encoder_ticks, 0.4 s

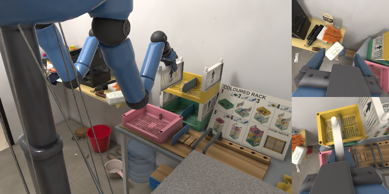R joints -17 22 114 -9 -101 11, 610 -94 1192, 59 1 -81, 2 -100 0, 26. L joints 19 15 117 7 -93 -8, 592 361 1172, 64 9 -77, 14 -99 0, 94. Torso joints 832. Base. Camera -412 -775 1624, 68 58 -45, 65 -76 0
1857,2293,3346,1940,903,2173,26,2263,2221,3382,2129,991,1958,94,832,0,0,2048

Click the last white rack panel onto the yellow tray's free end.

1812,2451,3106,1918,981,2221,0,2263,2221,3382,2129,991,1958,94,832,0,0,2048
